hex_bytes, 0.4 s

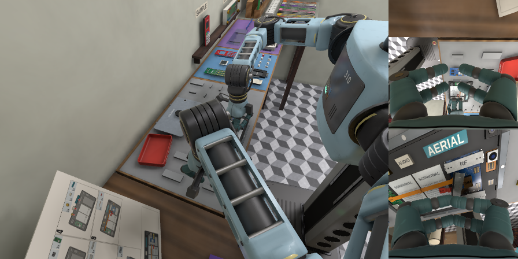R 138 573 537, 10 99 -9, 66 0 75, 0, tips 19 -7 104, 19 3 100, -19 5 101, -19 -5 101. L 16 455 260, 6 99 12, -91 0 41, 16, tips 19 16 109, 19 -16 109, -19 -16 109, -19 15 109. Base. Camera 586, -4 73 68, 100 5 0

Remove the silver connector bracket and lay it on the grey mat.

85E8257DE7577F98D2DF280076384D8008B88548008DD877800722871800800800800800800DB8800800800800800800800800800800800800800800800
